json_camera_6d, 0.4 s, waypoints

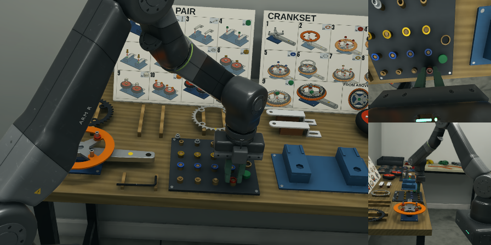R 119 131 1068, -5 82 57, 100 5 2, 17. Base. Camera 737, 5 -82 -57
{"arm": {"position": [0.119, 0.131, 1.068], "rotation": [0.012, -0.573, 0.820, 0.999, 0.050, 0.021], "gripper": 0.017}, "base": [0.000, 0.000, 0.000]}

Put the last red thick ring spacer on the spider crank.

{"arm": {"position": [0.101, 0.093, 1.044], "rotation": [0.012, -0.574, 0.819, 0.999, 0.049, 0.019], "gripper": 0.012}, "base": [0.000, 0.000, 0.000]}
